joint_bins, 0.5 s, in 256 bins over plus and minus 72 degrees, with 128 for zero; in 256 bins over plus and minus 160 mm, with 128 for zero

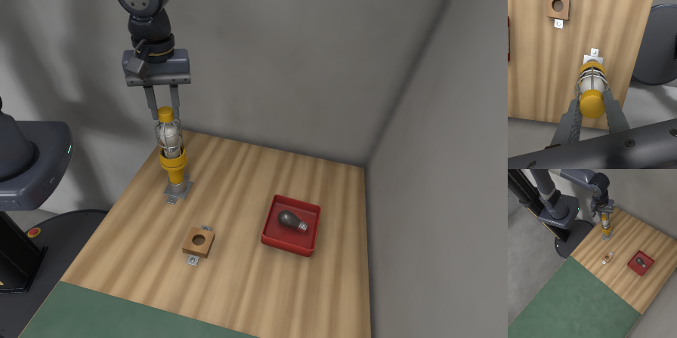R joints 8 23 78 0 79 -106, 497 -62 243, 0 0 -100, -99 -15 0, 30. Torso joints 459. Camera 614 -573 604, 10 69 -72, 99 -7 7

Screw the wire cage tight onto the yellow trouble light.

128 128 128 128 128 234 3 128
